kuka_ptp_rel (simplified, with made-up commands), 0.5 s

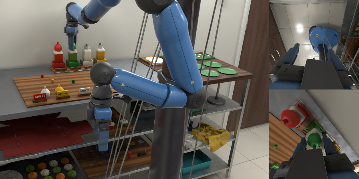R joints 79 53 39 0 -92 -58, 200 -834 138, 0 0 -100, -35 -93 0, 55. L joints 0 -33 145 0 -112 0, 222 216 114, 0 0 -100, 0 -100 0, 94. Torso joints 753. Base. Camera 405 1133 673, -28 -88 -38, -96 27 7

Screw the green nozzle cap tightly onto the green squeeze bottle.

R: PTP_REL {A1 0.00, A2 0.07, A3 -0.20, A4 0.02, A5 0.11, A6 -0.29}
R: GRIP(41.8)
